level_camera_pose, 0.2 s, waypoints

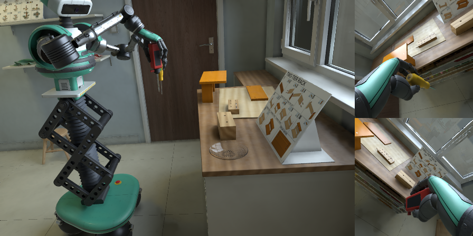R -112 165 1192, 0 100 1, 100 0 7, 33, tips -4 20 122, 20 65 124, 5 72 125, -14 78 121, -27 68 109. L -128 272 1559, 0 100 2, -99 0 -11, 15, tips 14 -31 123, 25 -65 126, 2 -58 124, -10 -43 56, -22 -42 50. Base. Camera 1291, -3 36 93, 100 9 0
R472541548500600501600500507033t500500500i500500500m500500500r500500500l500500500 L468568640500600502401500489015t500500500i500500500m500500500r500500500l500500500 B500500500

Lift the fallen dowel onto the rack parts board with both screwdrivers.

R472541549500600501600500507018t516549481i500478491m500484494r502493499 L468568641500600502401500489000t507457475i493535482m502517491l501500501 B502530509
